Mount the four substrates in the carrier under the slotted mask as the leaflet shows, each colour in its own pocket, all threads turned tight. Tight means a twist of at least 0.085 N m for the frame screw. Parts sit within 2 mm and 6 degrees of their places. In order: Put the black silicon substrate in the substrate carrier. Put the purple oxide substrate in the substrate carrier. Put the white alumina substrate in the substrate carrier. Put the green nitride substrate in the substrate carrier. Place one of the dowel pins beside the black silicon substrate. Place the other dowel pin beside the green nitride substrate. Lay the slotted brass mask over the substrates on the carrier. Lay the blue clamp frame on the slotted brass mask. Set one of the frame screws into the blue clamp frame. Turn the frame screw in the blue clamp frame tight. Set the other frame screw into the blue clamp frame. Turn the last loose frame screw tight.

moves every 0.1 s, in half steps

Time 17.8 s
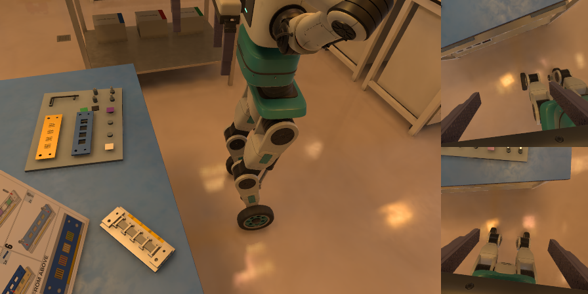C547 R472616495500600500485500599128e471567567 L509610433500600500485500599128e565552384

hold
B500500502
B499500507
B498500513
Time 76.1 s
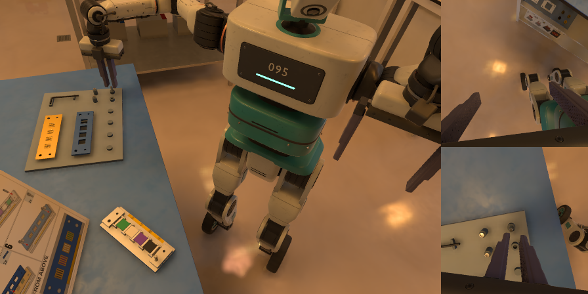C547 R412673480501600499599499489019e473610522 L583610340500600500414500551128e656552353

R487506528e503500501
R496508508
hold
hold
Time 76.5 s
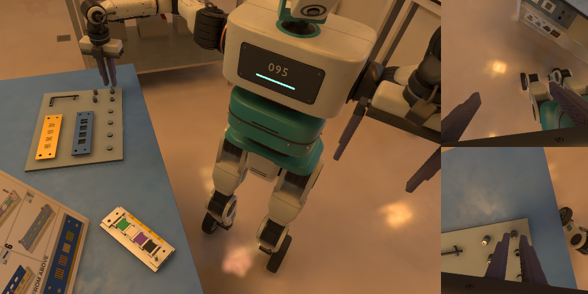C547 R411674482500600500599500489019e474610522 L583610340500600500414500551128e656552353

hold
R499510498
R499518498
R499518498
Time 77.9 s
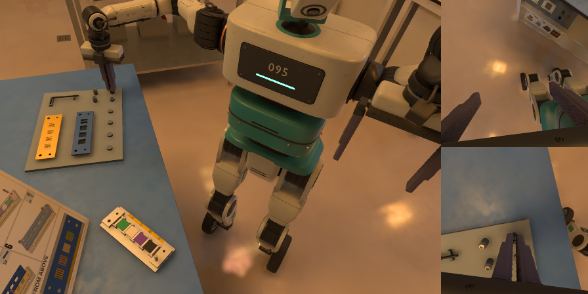C547 R411679482500600500599500489007e474611522 L583610340500600500414500551128e656552353

hold
hold
hold
R500478500
R503456493e497496499
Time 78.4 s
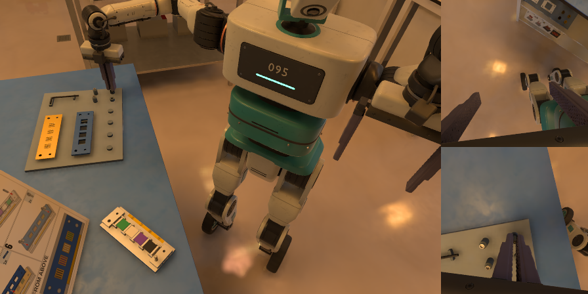C547 R411677482500600500599500489007e474610522 L583610340500600500414500551128e656552353

R510450464500498500500e483500492
R514454432500496500500
R518472413
R521492403499496498500
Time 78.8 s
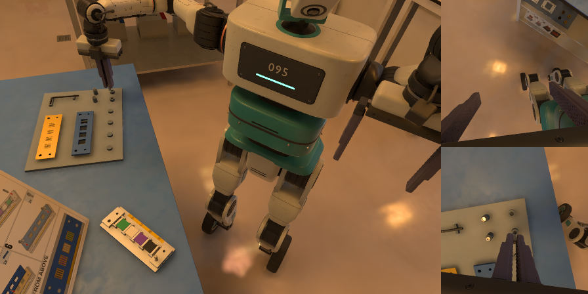C547 R414668469500600500600501491007e468609520 L583610340500600500414500551128e656552353

R524500399499496498500e443496469
R524500397499496498500e440498466
R522500398
R522500398498496501500
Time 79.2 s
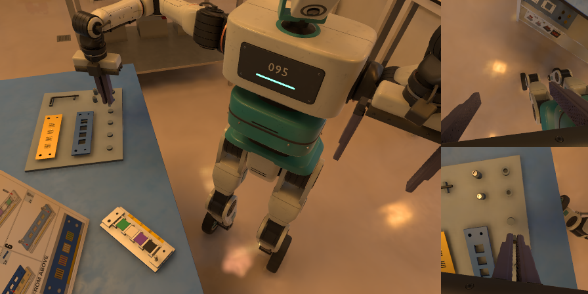C547 R419668446500600501600500494007e454607512 L583610340500600500414500551128e656552353

R522500398498496501500
R522500398499496498500
R524500399499496498500
R524500399498496501500
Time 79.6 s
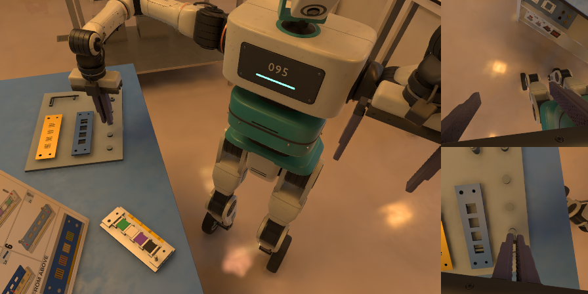C547 R424668424500600501600500497007e439601496 L583610340500600500414500551128e656552353

R522500398498496501500
R522500398497496499500
R522500398497496499500
R522498398498496501500e468474403
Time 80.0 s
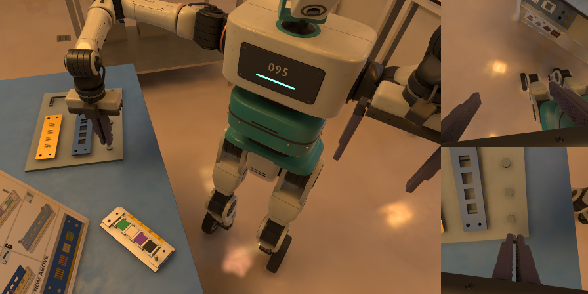C547 R429668401500600501600500500007e428596475 L583610340500600500414500551128e656552353

R524498399498496501500e476472400
R521498399497496499500
R522500398499496498500
R522500398498496501500
